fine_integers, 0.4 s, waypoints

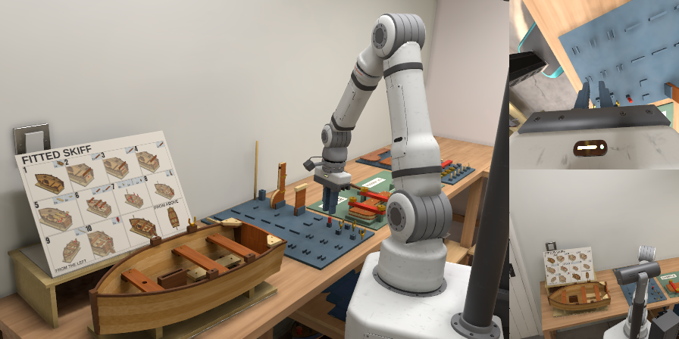R 315 -289 138, 1 1 -100, 81 -59 0, 17. Camera 46 1097 698, 33 -89 -30, -93 -36 4
31512,-28929,13847,-27946,-14233,-185,1663

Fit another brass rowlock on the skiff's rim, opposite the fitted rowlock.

22286,-39649,7298,-28415,-13365,-76,1663
